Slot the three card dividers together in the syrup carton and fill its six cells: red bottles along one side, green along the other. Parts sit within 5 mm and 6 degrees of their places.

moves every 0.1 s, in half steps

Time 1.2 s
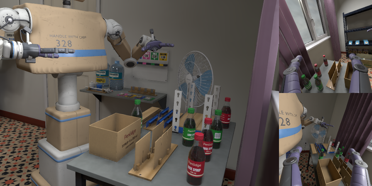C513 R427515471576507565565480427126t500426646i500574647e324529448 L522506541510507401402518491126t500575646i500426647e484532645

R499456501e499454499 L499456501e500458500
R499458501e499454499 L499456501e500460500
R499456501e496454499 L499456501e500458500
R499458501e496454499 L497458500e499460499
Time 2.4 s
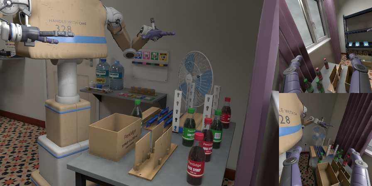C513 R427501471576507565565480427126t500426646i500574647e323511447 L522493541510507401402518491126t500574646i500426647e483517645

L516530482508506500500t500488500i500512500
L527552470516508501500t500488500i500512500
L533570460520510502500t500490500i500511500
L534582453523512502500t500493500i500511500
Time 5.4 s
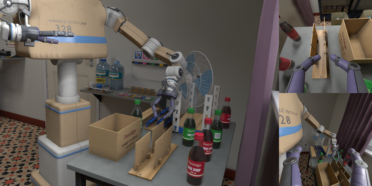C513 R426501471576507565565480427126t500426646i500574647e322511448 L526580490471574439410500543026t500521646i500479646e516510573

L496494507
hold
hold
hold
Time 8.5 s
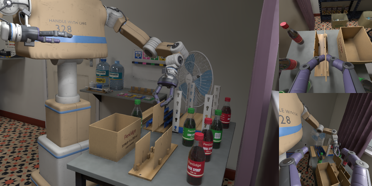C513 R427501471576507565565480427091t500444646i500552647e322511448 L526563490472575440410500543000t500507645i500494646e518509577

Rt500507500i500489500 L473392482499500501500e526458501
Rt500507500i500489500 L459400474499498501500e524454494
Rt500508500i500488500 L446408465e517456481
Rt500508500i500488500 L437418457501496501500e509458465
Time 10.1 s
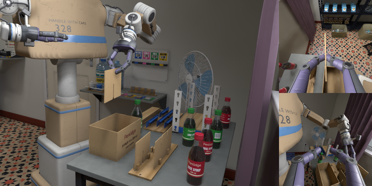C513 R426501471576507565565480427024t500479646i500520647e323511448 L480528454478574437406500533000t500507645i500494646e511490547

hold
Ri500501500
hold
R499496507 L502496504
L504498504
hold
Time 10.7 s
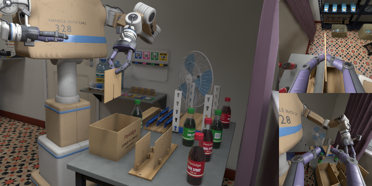C513 R426501471576507565565480427026t500479646i500521647e322511448 L480528454478574437406500533000t500507645i500494646e511490547

R499496504
hold
hold
B500499502
B499497508
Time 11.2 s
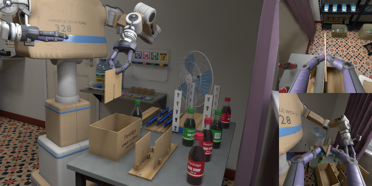C513 R426501472576507565565480427026t500479646i500521647e322511448 L480528454478574437406500533000t500507645i500494646e511490547

B499494517
B498490528
B497486537
B496482545
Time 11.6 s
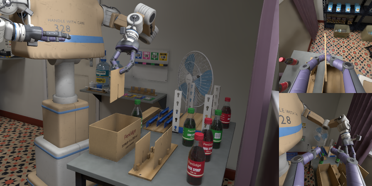C513 R428501471571507570569480431026t500479646i500521647e327511439 L483528457482574436404500527000t500507645i500494646e507490553

B496479554
B496477561
B496474569
B496473572
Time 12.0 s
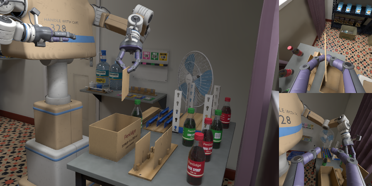C513 R433501470559507581580480443026t500479646i500521647e339511421 L489528466492574434401500511000t500507645i500494646e497490565

B496470578
B495469580
B495469581
B495469582
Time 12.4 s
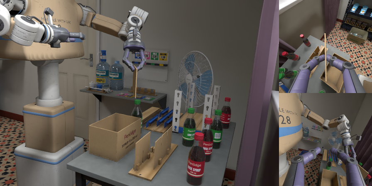C513 R441501470536507593592480466026t500479646i500521647e361511400 L497528481510574434401500485000t500507645i500494646e480490577

B495470580
B495471577
B496471576
B496473570
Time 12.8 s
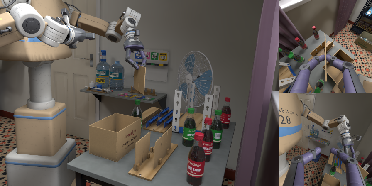C513 R448501473513507599597480489026t500479646i500521647e387511386 L500528496525574438408500462000t500507645i500494646e461490586

B496475564
B496478556
B497481549
B497484542
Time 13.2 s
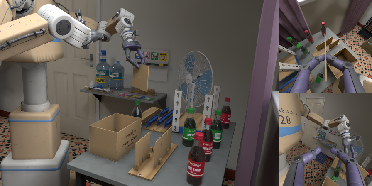C513 R453501475495507600598480506026t500479646i500521647e408511379 L500528507536574444416500446000t500507645i500494646e446490589

B497488532
B498492522
B499495513
hold
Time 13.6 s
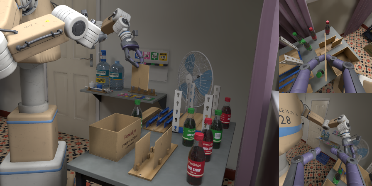C513 R455501476488507599597480513026t500479646i500521647e417511377 L499528511540574446420500440000t500507645i500494646e439490589

hold
hold
R507510498496502502500
R522526493492506503500
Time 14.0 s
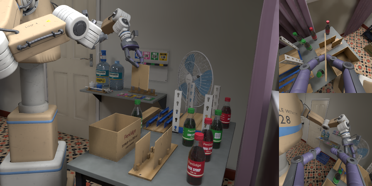C513 R456502476489508599597481513026t500479646i500521647e417511377 L499528512540574446420500440000t500507645i500494646e439490589

R539544489488512505500
R552556487483514507500
R559566485479516508500
R564570485478518507500
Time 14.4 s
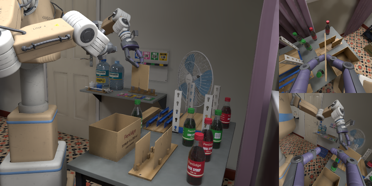C513 R465512474496516599599486507026t500479646i500521647e420509377 L499528511540574446420500440000t500507645i500494646e439490589

R566574484478518507500
R564572482478518510500
R566572484478520510500
R564570485478520507500 Li500533478
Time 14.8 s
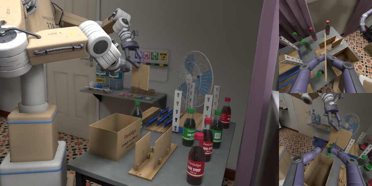C513 R482531469508533594600493494026t500479646i500521647e426510379 L499528511540574446420500440000t500507645i500494646e439490589

R564572485476518508500
R566572484476518508500
R566572484476518508500
R566572484478520507500
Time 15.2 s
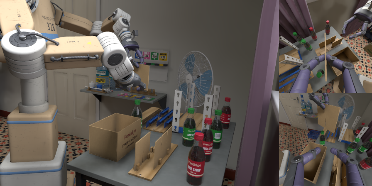C513 R497548465517549586598498482026t500479646i500521647e435511385 L499528511540574446420500440000t500507645i500494646e439490589

R564572485478520507500
R564570485476518508500
R567570485476518508500
R566570486478518507500
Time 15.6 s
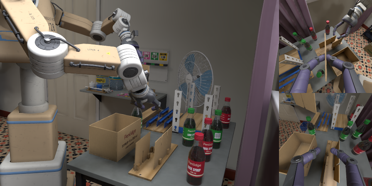C513 R513565461524563574595500469026t500479646i500521647e444511394 L499528511540574446420500440000t500507645i500494646e439490589

R559564488481518507500
R555560487481518507500
R541544491485514505500
R527526494489508503500
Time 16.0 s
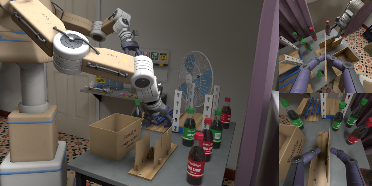C513 R525578458528572563591501459026t500479646i500521647e454510406 L500528511540574446420500440000t500507645i500494646e439490589

R511510497
hold
R495496503499502499500
R495496503
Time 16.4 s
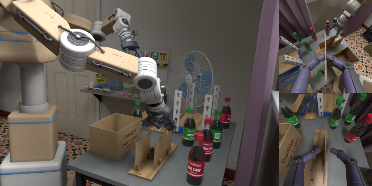C513 R527580458528574561591500458026t500479646i500521647e456509408 L499528511540574446420500440000t500507645i500494646e439490589

hold
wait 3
R495494503
R496494504
hold
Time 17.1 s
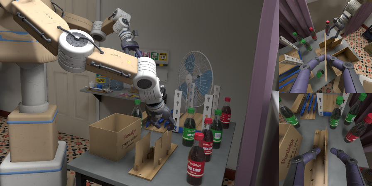C513 R527580458529574560590500457026t500479646i500521647e456509408 L499528511540574446420500440000t500507645i500494646e439490589

hold
hold
R495508503t500505500i500494500
R495522503
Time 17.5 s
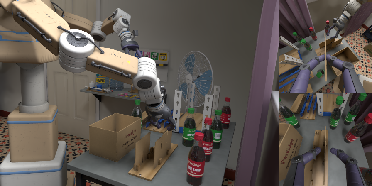C513 R527581458529574560590500457024t500480646i500520647e456509409 L499528511540574446420500440000t500507645i500494646e439490589

R495532503t500505500i500494500
R495534503t500505500i500494500
R493532505500500500500t500505500i500494500
R495522503t500505500i500494500
